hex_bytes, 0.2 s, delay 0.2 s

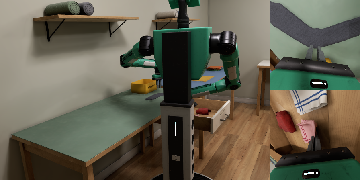R 410 685 1872, 28 87 40, -50 49 -71, 2. L 196 511 2186, -1 100 -1, -89 -1 -46, 16. Base. Camera 1387, -1 24 97, 100 6 0

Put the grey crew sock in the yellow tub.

7FE806801800800800F32800800800800800800D9B800800800
